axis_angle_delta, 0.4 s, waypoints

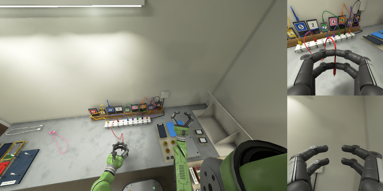R 455 -326 284, 78 -24 58, -37 -92 11, 30, tips 19 -23 131, 18 23 131, -18 23 130, -18 -23 131. L 371 93 100, 87 -34 -35, -39 -92 -8, 0, tips 18 6 132, 18 -6 132, -18 -8 131, -18 8 131. Base. Camera 111 -13 805, 71 -11 -69, -15 -99 0

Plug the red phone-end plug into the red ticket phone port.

right position: 0.5 6.9 -2.1; rotation: -0.39 0.21 0.90 24.1; index: 0.0 0.0 0.0; middle: 0.0 0.0 0.0; ring: 0.0 0.0 0.0
left position: 0.3 -0.1 1.2; rotation: -0.84 -0.04 0.54 24.0; gripper: 0.0; thumb: 0.0 -1.9 -1.6; index: 0.0 2.9 -2.5; middle: 0.0 2.7 -2.2; ring: 0.0 -2.7 -2.2
base: 0.0 0.0 0.0
